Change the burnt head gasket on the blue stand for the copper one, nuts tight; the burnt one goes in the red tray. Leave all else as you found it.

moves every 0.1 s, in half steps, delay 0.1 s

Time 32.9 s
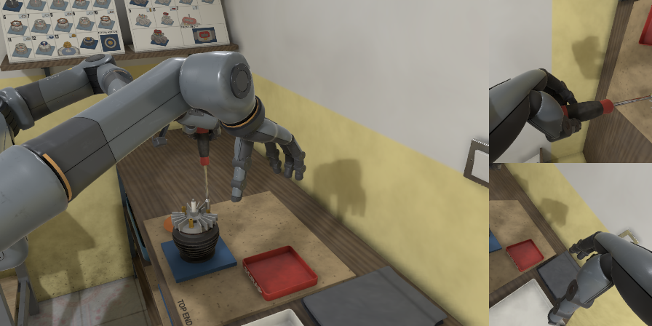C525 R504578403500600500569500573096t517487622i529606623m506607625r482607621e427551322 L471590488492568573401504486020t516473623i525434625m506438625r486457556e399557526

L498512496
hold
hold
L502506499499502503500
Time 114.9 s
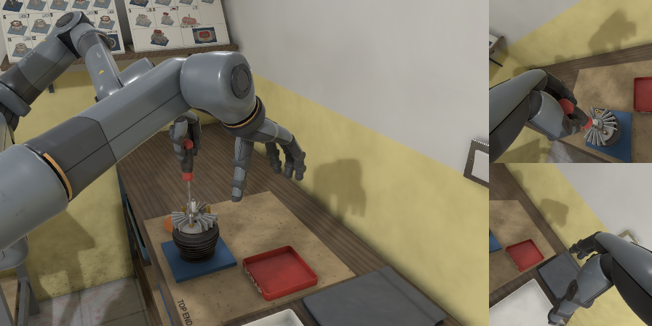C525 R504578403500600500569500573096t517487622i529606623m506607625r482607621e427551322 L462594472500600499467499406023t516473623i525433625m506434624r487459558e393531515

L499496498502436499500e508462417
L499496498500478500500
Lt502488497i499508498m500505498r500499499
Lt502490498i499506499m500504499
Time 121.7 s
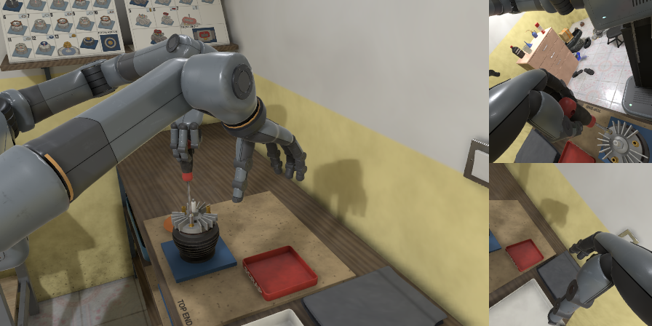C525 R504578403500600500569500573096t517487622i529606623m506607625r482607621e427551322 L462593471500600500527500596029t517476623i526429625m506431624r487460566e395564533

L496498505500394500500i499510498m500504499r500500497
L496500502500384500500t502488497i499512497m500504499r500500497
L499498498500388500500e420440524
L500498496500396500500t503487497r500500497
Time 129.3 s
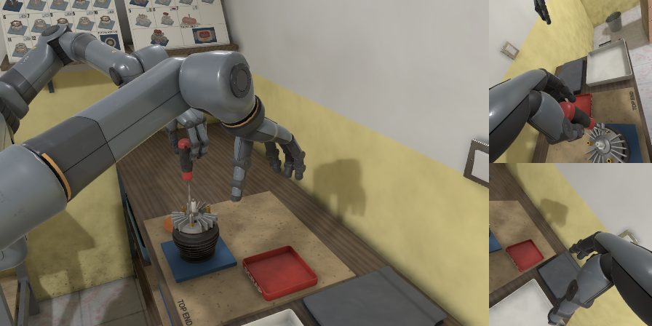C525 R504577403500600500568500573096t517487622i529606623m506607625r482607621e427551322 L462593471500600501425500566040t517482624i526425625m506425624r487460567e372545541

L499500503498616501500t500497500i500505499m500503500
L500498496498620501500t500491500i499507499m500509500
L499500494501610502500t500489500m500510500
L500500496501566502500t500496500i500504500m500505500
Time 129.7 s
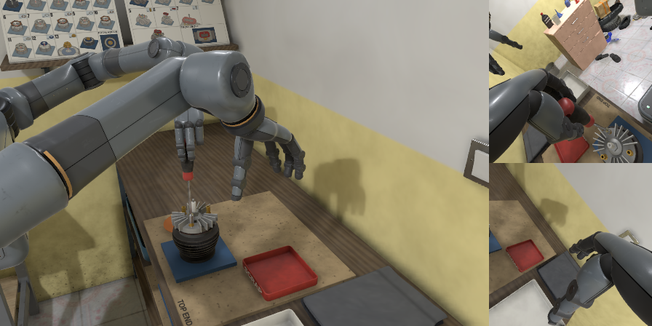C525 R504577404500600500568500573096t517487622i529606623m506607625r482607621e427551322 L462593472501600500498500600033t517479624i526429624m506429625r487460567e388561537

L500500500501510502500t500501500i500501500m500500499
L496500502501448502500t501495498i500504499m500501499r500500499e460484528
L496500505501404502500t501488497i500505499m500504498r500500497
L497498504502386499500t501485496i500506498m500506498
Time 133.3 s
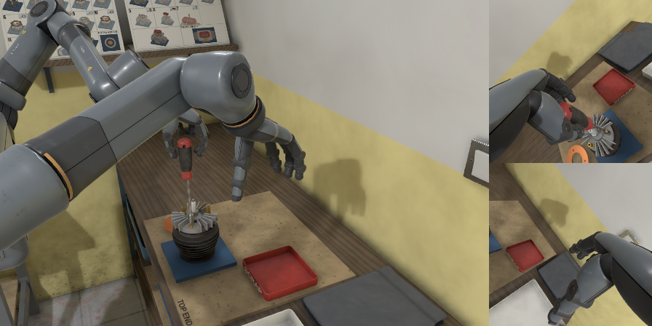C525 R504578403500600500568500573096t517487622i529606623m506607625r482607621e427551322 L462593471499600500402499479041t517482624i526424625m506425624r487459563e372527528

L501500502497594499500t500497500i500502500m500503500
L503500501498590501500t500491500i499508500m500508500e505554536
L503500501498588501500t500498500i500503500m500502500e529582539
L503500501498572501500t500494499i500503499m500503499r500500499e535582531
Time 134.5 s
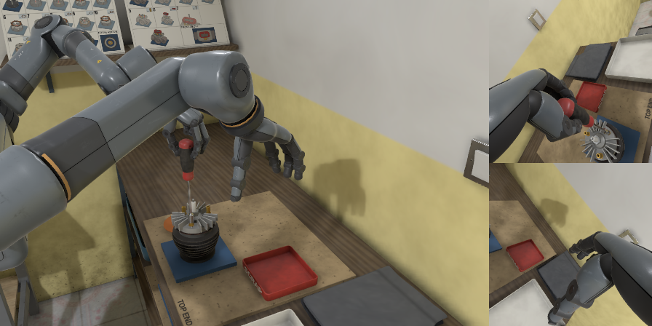C525 R504577403500600500568500573096t517487622i529606623m506607625r482607621e427551322 L461593472500600500401499515025t517473623i525432624m506432624r487459561e369534535

L499500498502386499500
L499498498502384499500e564458416
L501498497503384501500r500499498
L502498499503386501500e568478406
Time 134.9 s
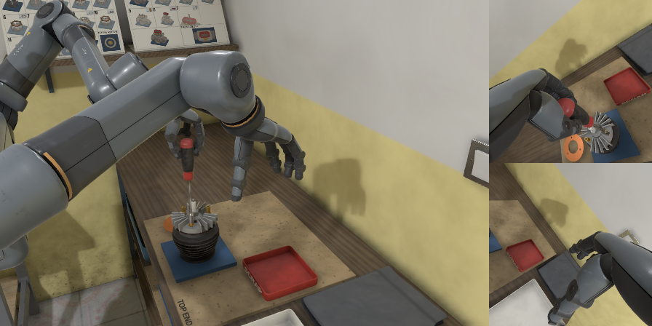C525 R504577403500600500568500573096t517487622i529606623m506607625r482607621e427551322 L462593472500600499423499437025t517473623i525432624m506432624r487458558e380525522

L499498498503386501500t500493498i500503499m500503499r500499500
L497500499503384501500t500499500i500500501m500501500r500501501e552490401
L496498497501410502500t500501500i500499500m500499500e527482405
L498498496501458502500t500501500i500498500m500498500e507482440
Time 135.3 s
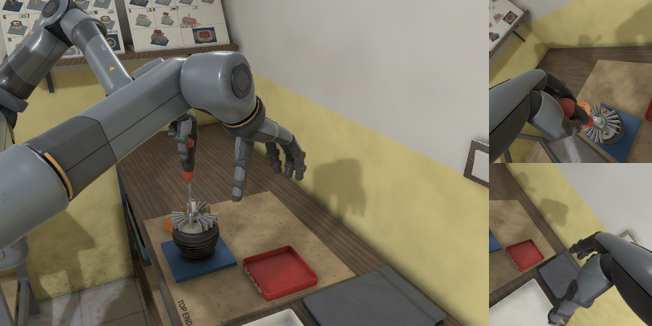C525 R504578403500600500569500573096t517487622i529606623m506607625r482607621e427551322 L462593472501600500497500400026t517474623i525432624m506431624r486458557e393522502

L499498498500516500500t500502500i500498500m500498500
L499500503500572500500t500502500i500497500m500497500
L498500505498606501500t500505500i500496500m500496500r500501504
L496500505498618501500i500496500r500501505
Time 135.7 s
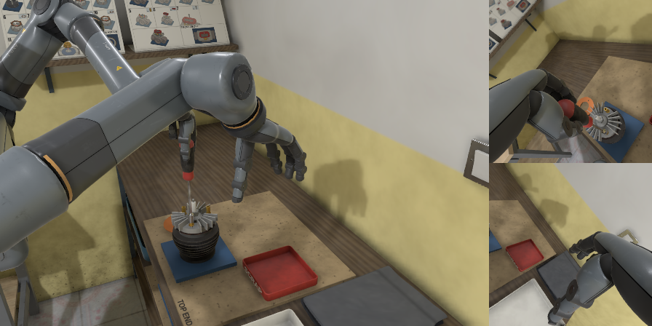C525 R504578403500600500568500573096t517487622i529606623m506607625r482607621e427551322 L462593471500600500491500400031t517477623i526429625m506428624r487458558e390518499

L498500501500622500500r500501506
L499500498500622500500r500500505e431528600
L499502498498620501500r500500504
L500502500497618499500e441546581
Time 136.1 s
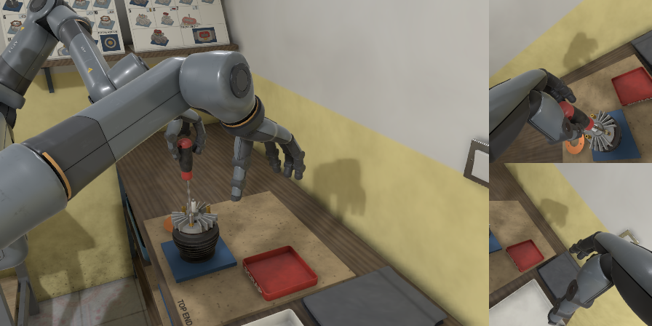C525 R504578403500600500568500573096t517487622i529606623m506607625r482607621e427551322 L462593472500600501417500444039t517481623i526426625m506425624r487460564e377521519

L501500502497612499500
L499498503497600499500
L500498500497592499500
L504500498499590498500e513566538
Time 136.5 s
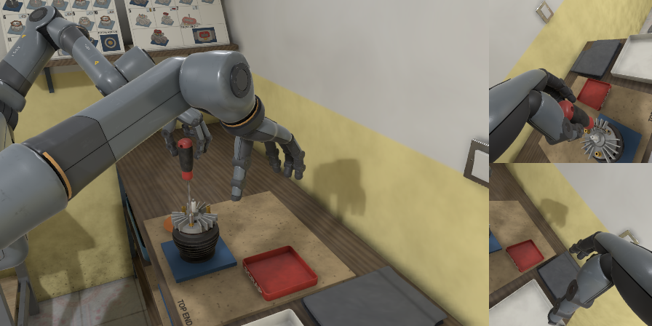C525 R504577403500600500568500573096t517487622i529606623m506607625r482607621e427551322 L461593472499600500402499522039t517481623i526425625m506425624r487460566e368531534

L504500498500592500500e538596541
L501502502498596501500e555612532
L500500504496606502500e570598508
L499500503499614503500t500497500i500503500m500503500
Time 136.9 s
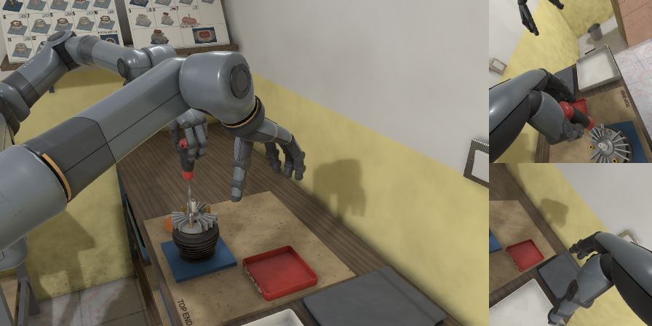C525 R504578403500600500569500573096t517487622i529606623m506607625r482607621e427551322 L462593471501600501439500579039t517481623i526425625m506425624r487460566e375549541

L501500497498620501500t500492500i499509500m500509500
L500500496498610501500t500499500i500501500m500501500
L500500496501566502500t501494499i500503499m500502499r500500499
L499500498501512502500t501488497i500506498m500505498r500500497e511494490
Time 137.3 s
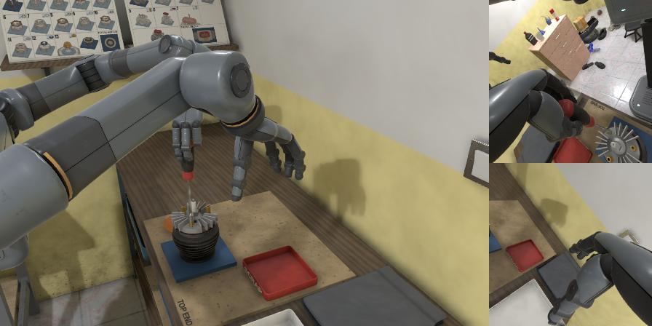C525 R504578403500600500569500573096t517487622i529606623m506607625r482607621e427551322 L462593472501600499518501598029t517476623i526431625m506431624r487460566e392562534

L496498502501450502500t501484497i499508499m500508498
L496498505503406501500t500504501i500498501m500503501r500500502
L496498505502388499500t501504501i500499500m500497501r500500503e413462546
L497500499500388500500t501497499i500503499m500499500r500500501
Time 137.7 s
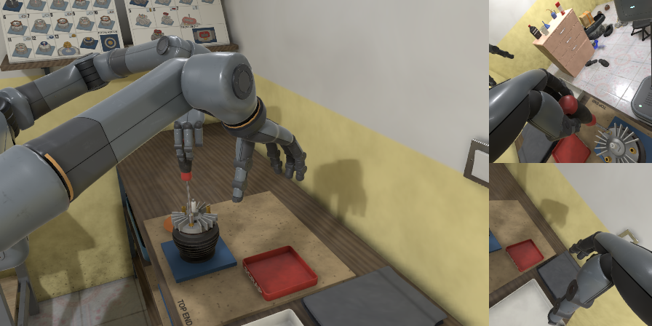C525 R504578403500600500568500573096t517487622i529606623m506607625r482607621e427551322 L462593472500600501491499600022t516472623i526430625m506435623r487460564e387559538

L500500496500394500500t501488498i499507499m500504499r500500497e428438513
L501500497501400497500t502485496i499508498m500507498
L499498498501402497500t502487497i499509498m500505499r500500497
L499500498499404498500i499511497m500503499r500500497
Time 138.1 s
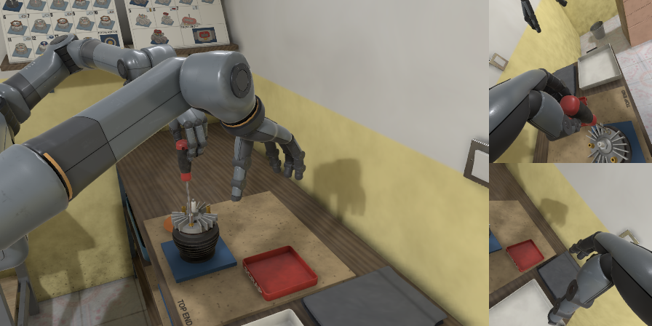C525 R504578403500600500568500573096t517487622i529606623m506607625r482607621e427551322 L462593472500600501423499564020t516471623i526430625m506437623r487460564e372547541

L500500500499400498500r500500497e508462477
L500498500502394499500r500500497
L502498499502388499500i499511498r500500497
L503500496502384499500e565456434
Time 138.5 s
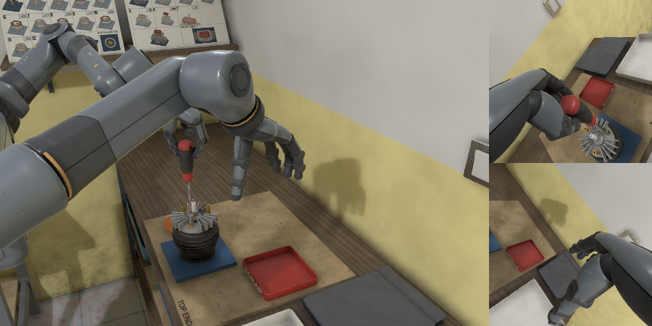C525 R504577404500600500568500573096t517487622i529606623m506607625r482607621e427551322 L461593472499600500400499495019t516470623i526430625m506440622r487460560e373539537

L501496497502402499500
L500492500504446500500t502488497i499512497m500501500r500499499
L498486501503484501500
L497478504t502489497i499511497r500499499
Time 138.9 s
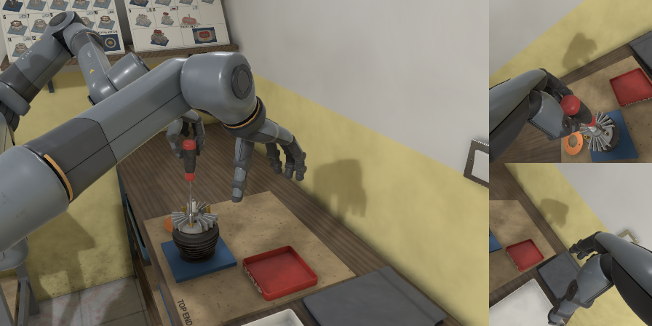C525 R504578403500600500569500573096t517487622i529606623m506607625r482607621e427551322 L462592471500600500424500434019t516470623i526430625m506440622r487459558e384532526

L497472504t502492499i499510498m500499501r500499499
L501472506r500499499
L501478506t502490498m500501500r500499499
L502488504t502487496i499511497
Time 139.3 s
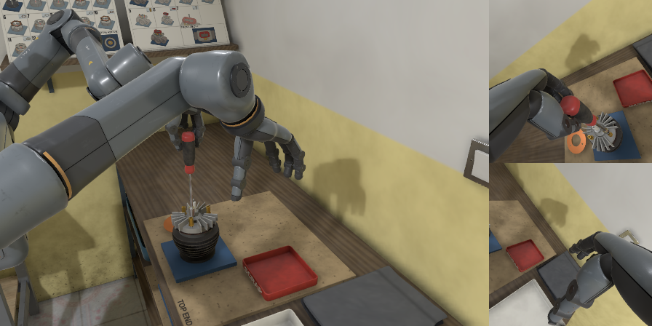C525 R504577403500600500568500573096t517487622i529606623m506607625r482607621e427551322 L462587472500600500425500434020t516471623i526430625m506440623r487458557e383531525

Lt503486496
Lt503486496i499513497m500502499
hold
hold
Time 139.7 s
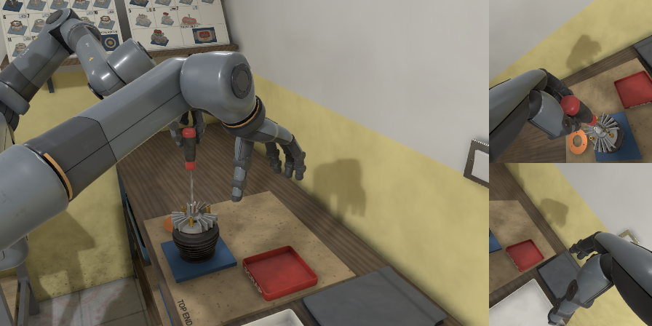C525 R504578403500600500568500573096t517487622i529606623m506607625r482607621e427551322 L462586473500600500425500434018t516470623i526430625m506441622r486457556e382531525

hold
hold
L498500501
hold
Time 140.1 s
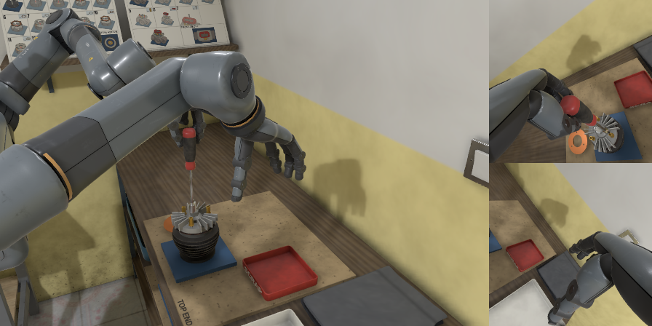C525 R504578403500600500568500573096t517487622i529606623m506607625r482607621e427551322 L462586473500600500425500434018t517470623i526430625m506441622r486457556e382531525

hold
L500500500
L498500501499502498500
L481500515495514494500
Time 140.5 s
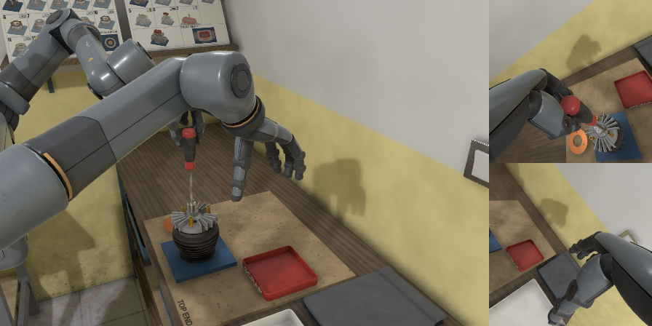C525 R504578403500600500568500573096t517487622i529606623m506607625r482607621e427551322 L462586473500600500425500434018t517470623i526430625m506441622r486457556e382531525

L459498533487532489500
L444498548485540485500e383532578
L441500551485542485500e372538565
L459502538489532488500
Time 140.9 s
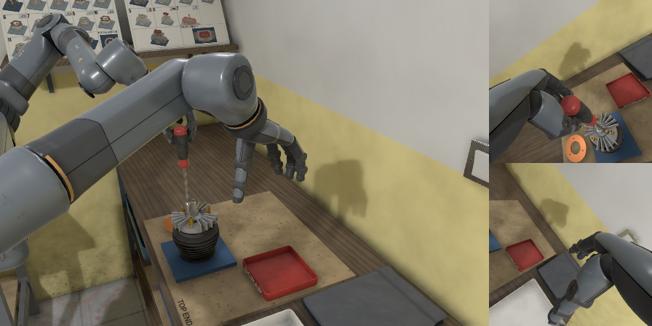C525 R504578403500600500568500573096t517487622i529606623m506607625r482607621e427551322 L455586478507600493413502450018t517470623i526430625m506441622r486457556e367535537

L480502522492520493500
L493502513495516496500
L496502514495514496500e464524512
L492502515494514497500e475550522
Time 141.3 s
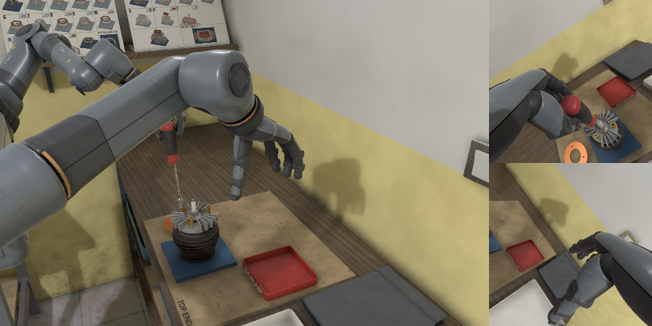C525 R504577403500600500568500573096t517487622i529606623m506607625r482607621e427551322 L449586485511598485406506467018t517470623i526430625m506442622r486457556e350542544

L489504526493516495500e474568527
L491510543491522491500e450552517
L496514552488528490500e432526504
L499514555488530490500t503486496i499514496m500500501e437514497
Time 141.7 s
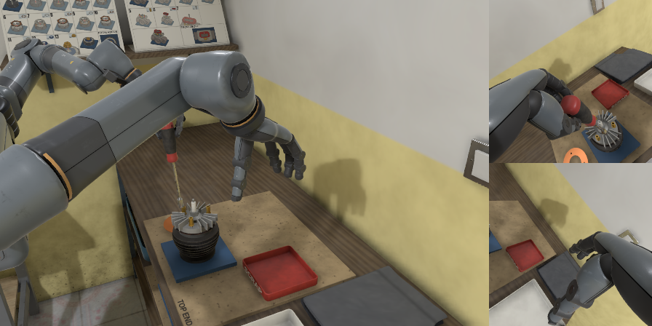C525 R504577403500600500568500573096t517487622i529606623m506607625r482607621e427551322 L448588490513597478402509480018t517470623i526430625m506442622r486457556e343553548

L501516554490530489500e450510495
L504516554489530488500e463506495
L503512548490526489500e478502496
L501506527495514494500
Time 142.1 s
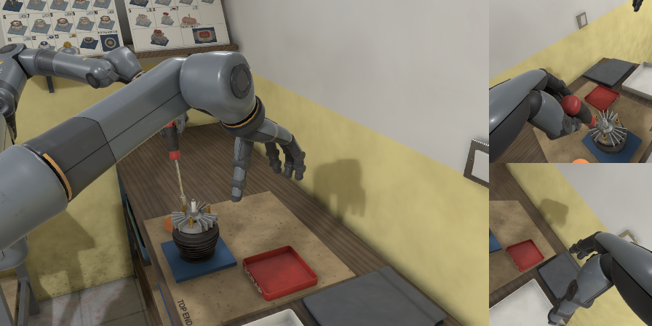C525 R504578403500600500568500573096t517487622i529606623m506607625r482607621e427551322 L448591501514593467401515501018t517470623i526430625m506441623r486457556e332555548

hold
hold
hold
hold
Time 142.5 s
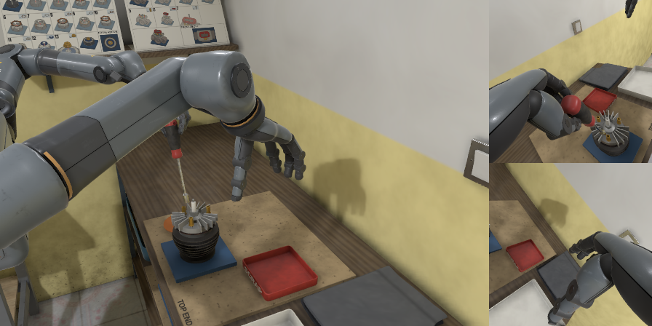C525 R504578403500600500568500573096t517487622i529606623m506607625r482607621e427551322 L448592505515592464402518507018t517470623i526430625m506441623r486457556e330555547

hold
L497500499
L494502497
L490502494
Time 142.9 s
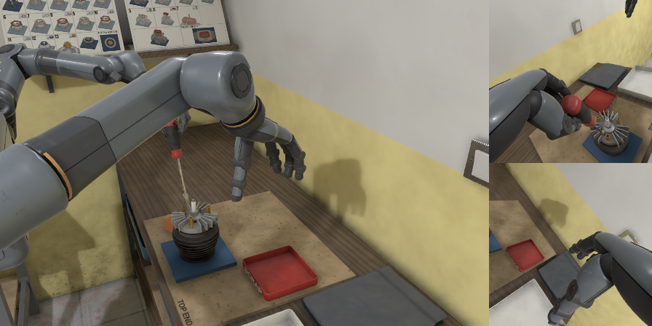C525 R504578403500600500568500573096t517487622i529606623m506607625r482607621e427551322 L448592505514592464402518507018t517470623i526430625m506441623r486457556e330555547

L489502492
L492504493
L494508497
L495510498
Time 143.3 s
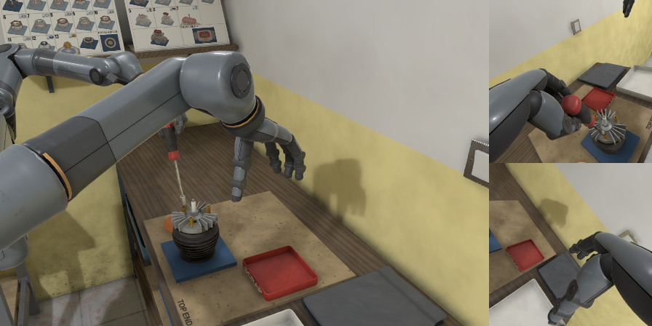C525 R504578403500600500568500573096t517487622i529606623m506607625r482607621e427551322 L446593503515592464402518507018t517470623i526430625m506441623r486457556e329555547

L497510499
L499510498
L499498498
hold
